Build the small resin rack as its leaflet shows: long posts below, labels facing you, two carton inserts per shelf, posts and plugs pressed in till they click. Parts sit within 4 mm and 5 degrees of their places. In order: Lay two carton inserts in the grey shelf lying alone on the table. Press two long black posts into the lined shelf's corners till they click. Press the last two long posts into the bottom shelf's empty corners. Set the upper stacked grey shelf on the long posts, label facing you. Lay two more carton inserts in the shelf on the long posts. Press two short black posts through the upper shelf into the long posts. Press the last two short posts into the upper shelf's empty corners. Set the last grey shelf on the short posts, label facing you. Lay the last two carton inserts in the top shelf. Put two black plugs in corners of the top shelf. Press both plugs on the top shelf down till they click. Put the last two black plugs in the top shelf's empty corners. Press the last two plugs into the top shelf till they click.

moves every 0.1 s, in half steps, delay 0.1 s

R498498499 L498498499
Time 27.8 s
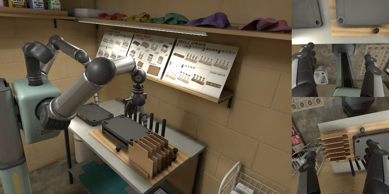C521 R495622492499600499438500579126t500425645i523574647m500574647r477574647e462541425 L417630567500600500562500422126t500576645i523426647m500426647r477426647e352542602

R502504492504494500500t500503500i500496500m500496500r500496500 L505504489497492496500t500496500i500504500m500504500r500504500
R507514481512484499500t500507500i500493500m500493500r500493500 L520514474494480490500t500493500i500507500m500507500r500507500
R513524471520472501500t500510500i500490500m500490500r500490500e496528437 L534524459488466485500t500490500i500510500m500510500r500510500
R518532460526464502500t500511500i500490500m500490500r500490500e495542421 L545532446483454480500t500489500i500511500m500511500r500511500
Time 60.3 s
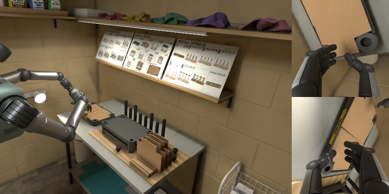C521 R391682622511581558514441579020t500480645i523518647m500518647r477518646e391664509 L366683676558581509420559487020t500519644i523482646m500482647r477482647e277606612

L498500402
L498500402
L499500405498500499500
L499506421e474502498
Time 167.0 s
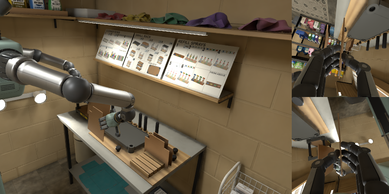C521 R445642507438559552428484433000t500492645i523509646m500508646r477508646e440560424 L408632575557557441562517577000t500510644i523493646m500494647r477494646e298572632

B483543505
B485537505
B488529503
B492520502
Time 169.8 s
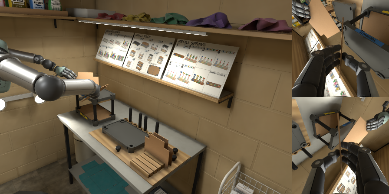C521 R418617566479542588441422523000t500492645i523508646m500508646r477508646e412562431 L366613634591537482479580557000t500510645i523493646m500494646r477495646e226569640

R460518592511536539500e523546565 L487526538462470487500t500489495m500513493r500507497
R456522592514536539500e518560572 L487528538462470487500
R454522591512536538500 L488528537462470486500
R456522592511536539500 L488528537462468486500
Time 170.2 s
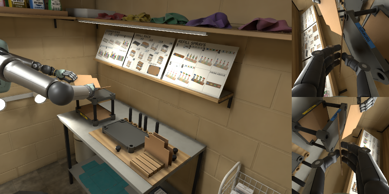C521 R411621587493530595474407528000t500492645i523508646m500508646r477508646e417572444 L364618644597525494477594525000t500510645i523493646m500494646r477495646e222574637

R455520594511536539500 L488528537462468487500
R457520590512534538500 L490526538463470488500
R464518576509528531500e479568586 L492522529470476489500
R471516557506522523500e480550571 L494516521478482491500
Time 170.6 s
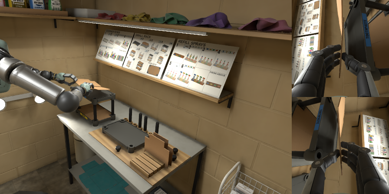C521 R402625607510523597509403522000t500492645i523508646m500508646r477508646e416590463 L362624653598517511484598493000t500510645i523493646m500494646r477495646e222580635

R483506529504514513500 L495506509488490494500
L498500499
hold
hold
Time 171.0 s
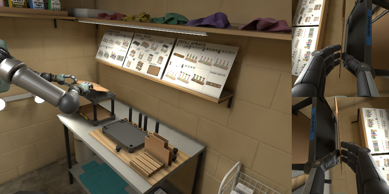C521 R400627613516522596519404518000t500492645i523508646m500508646r477508646e413596472 L361626656598514515488598483000t500510645i523493646m500494646r477495646e222583634

R499500497
hold
R501500498 L501498498
R503500499 L504498497
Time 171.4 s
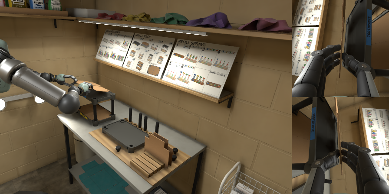C521 R400627613516522596519404518000t500492645i523508646m500508646r477508646e413596472 L361626655598514515488598484000t500510645i523493646m500494646r477495646e222583634

hold
Lm500514492r500508496
hold
hold
R485512499500504500500 L497510496500502500500
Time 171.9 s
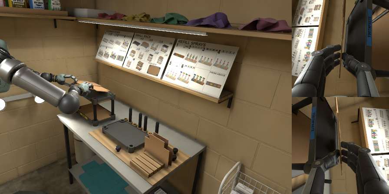C521 R400627613516522596519404518000t500492645i523508646m500508646r477508646e413596472 L362626655598514515488598484000t500510645i523493646m500495646r477495646e223583634

R473524500498506499500 L496522496501504503500
R476530499492504498500 L494528495501506512500
R490526497483498498500 L496524496501506521500
R495524497476494499500 L498520495502506528500
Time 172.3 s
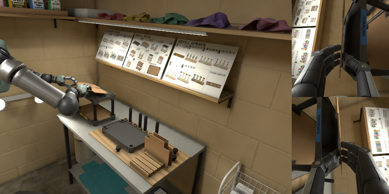C521 R396632614519524595519404521000t500492645i523508646m500508646r477508646e411600474 L361631655598518513484597484000t500510645i523494646m500495646r477495646e223583634

R497522496471494499500 L499518493503506533500
R496524494470496498500 L497520492504506536500
R496524496470496496500 L497522492504506536500m500513493r500506497
R496526498469496495500t500513494i500492497m500487494e512476538 L498522495504506536500
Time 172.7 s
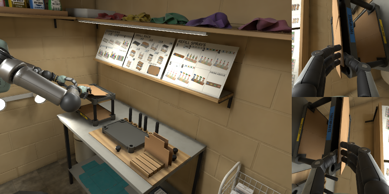C521 R395638613516542589517410540000t500491645i523508645m500507645r477507646e414596477 L360636654591540510462592488000t500512645i523494646m500495646r477495646e224579637

R497526496470496496500e509478540 L498522495505504534500e534484517
R499518497481498497500e504488527 L497514496504502522500t500485494i500506497m500512494r500505498
Rt500516493i500494498m500488495r500492497
L498502495i500504498r500505499
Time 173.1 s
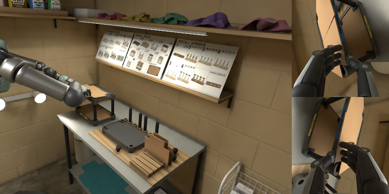C521 R395643613516557581513418555002t500487646i523507645m500507645r477507645e415592483 L360641654581557509443582492002t500515646i523495645m500495645r477495645e229576639

R499502497
Rt500513495i500496498m500491496r500494498 Lt500487495i500503498m500509496r500504499
Rt500504498i500499499m500497498r500498499 Lt500496499i500501500m500503499r500501500
Rt500499500i500501500m500501500r500501500 Lt500501500i500501500m500499500r500500499
